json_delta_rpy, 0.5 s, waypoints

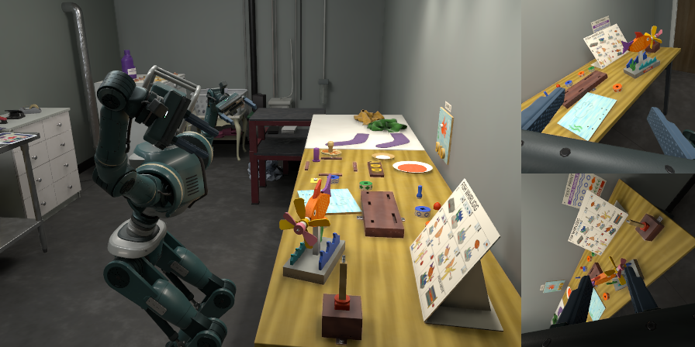R 331 -602 464, 77 28 -58, -31 -63 -72, 43. L 253 327 341, 69 -67 -27, -71 -55 -44, 110. Base. Camera 565 -1521 709, -12 94 -32, 99 12 -3

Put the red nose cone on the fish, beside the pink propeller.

{"right": {"position": {"x": 0.1, "y": 0.0, "z": 0.0}}, "base": {"forward": 10.8, "left": 4.8, "turn_left": 2.3}}
